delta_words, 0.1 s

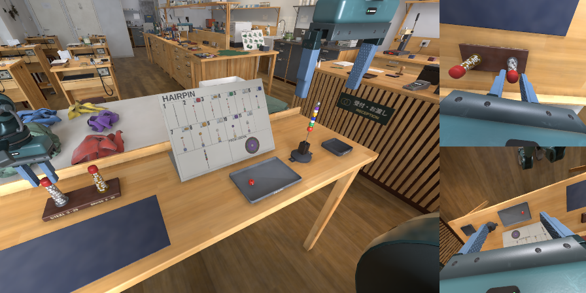R 195 103 329, 0 100 0, -93 0 -36, 110. L -473 362 349, -1 100 1, -94 -1 -33, 31. Base. Camera 474, 0 59 81, 100 0 0

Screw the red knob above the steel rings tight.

L right 0 ccw 24 B500500500
